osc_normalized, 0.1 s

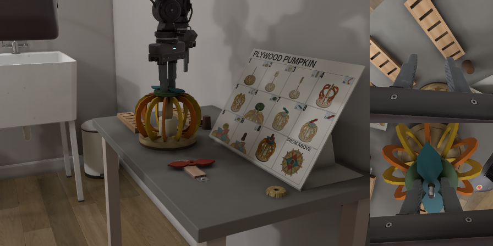R 438 7 929, 0 0 -100, -87 -49 0, 27. L 575 230 943, 0 0 -100, 74 -67 0, 40. Base. Camera -16 -1044 1146, 42 87 -28, 90 -44 0

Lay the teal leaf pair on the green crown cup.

[-0.003, -0.003, 0.000, 0.000, 0.000, 0.000, 0.31, 0.000, 0.000, 0.000, 0.000, 0.000, 0.000, 0.27, 0.000, 0.000, 0.000]
